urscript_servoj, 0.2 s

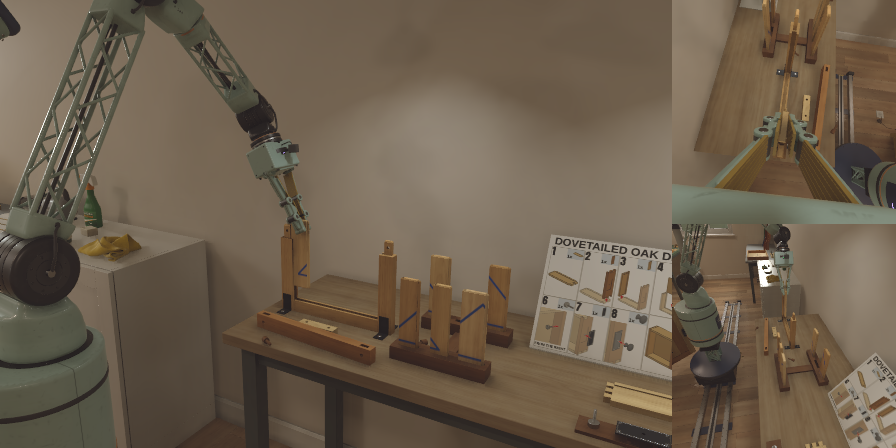R joints 6 23 113 -38 48 112, 680 -221 262, -1 -46 -89, -100 1 0, 11. Torso joints 26. Base. Camera -594 -1089 673, 83 49 -26, 51 -86 0
servoj([0.1023, 0.4066, 1.9729, -0.6607, 0.8362, 1.9471])
rq_move(239)
set_torso([0.026])
set_base([0.000, 0.000, 0.0000])

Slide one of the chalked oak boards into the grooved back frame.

servoj([0.1043, 0.4391, 2.0059, -0.6929, 0.7761, 1.9972])
rq_move(255)
set_base([0.000, 0.000, 0.0001])
